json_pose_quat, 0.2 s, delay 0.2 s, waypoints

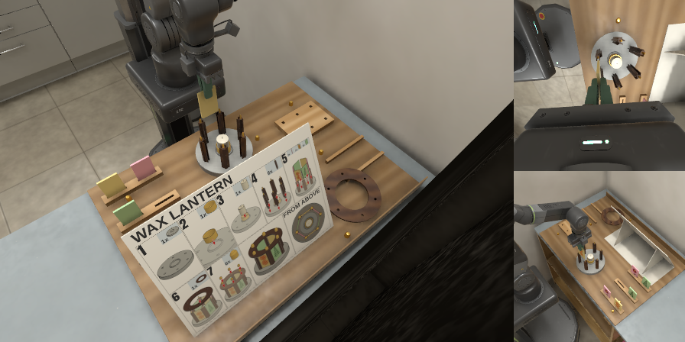R 385 -62 216, 0 0 -100, 100 0 0, 4. Base. Camera 944 -339 760, -44 35 -83, 61 79 1
{"arm": {"position": [0.385, -0.062, 0.216], "rotation": [0.000, 0.706, 0.708, 0.001], "gripper": 0.004}, "base": [0.000, 0.000, 0.000]}

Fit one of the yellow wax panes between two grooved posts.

{"arm": {"position": [0.383, -0.063, 0.208], "rotation": [-0.003, 0.705, 0.709, 0.000], "gripper": 0.000}}
